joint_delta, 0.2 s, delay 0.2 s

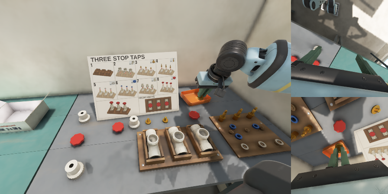R joints 133 76 -92 114 78 -86 60, 512 -429 930, 32 -13 -94, 38 93 0, 10. L joints 140 64 -80 134 -66 103 -106, 350 259 995, 0 0 -100, 0 100 0, 110. Torso joints 334. Base. Camera 219 -34 1246, 73 -29 -62, -37 -93 0

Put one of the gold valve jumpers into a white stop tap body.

R499500500498501501499491 L500499500499499500499500 B477543424
